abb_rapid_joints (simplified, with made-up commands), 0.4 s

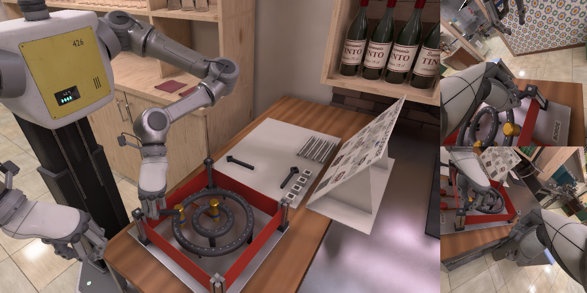R joints 41 97 -63 141 51 -37 43, 487 -323 220, 0 0 -100, 85 53 0, 32, tips 15 27 134, 26 76 135, 7 75 135, -11 43 71. L joints 65 28 -86 121 31 -62 63, 474 -128 134, -3 -6 -100, -60 80 -3, 5, tips 16 -37 135, 25 -58 135, 7 -59 136, -12 -47 60. Torso joints 864. Base. Camera 895 -445 676, -43 69 -58, 86 50 -5
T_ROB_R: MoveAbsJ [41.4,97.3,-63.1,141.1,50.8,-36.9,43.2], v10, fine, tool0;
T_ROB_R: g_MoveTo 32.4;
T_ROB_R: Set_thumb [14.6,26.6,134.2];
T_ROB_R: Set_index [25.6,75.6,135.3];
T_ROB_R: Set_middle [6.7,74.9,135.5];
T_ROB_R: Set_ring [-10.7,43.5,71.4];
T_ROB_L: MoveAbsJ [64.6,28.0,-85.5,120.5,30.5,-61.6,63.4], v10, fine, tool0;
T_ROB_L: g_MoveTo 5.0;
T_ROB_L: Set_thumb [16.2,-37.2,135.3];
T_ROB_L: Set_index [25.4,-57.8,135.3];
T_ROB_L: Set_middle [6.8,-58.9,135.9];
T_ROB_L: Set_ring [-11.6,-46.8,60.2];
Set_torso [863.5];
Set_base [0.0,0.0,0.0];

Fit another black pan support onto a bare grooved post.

T_ROB_R: g_MoveTo 32.9;
T_ROB_R: Set_thumb [14.5,26.1,134.2];
T_ROB_R: Set_index [25.6,76.2,135.6];
T_ROB_R: Set_middle [6.8,75.6,135.8];
T_ROB_R: Set_ring [-11.0,43.7,71.4];
T_ROB_L: g_MoveTo 6.9;
T_ROB_L: Set_thumb [16.2,-36.1,135.4];
T_ROB_L: Set_index [25.4,-58.9,135.3];
T_ROB_L: Set_middle [7.0,-60.0,135.9];
T_ROB_L: Set_ring [-11.1,-46.1,60.6];
Set_base [-0.1,0.0,0.0];
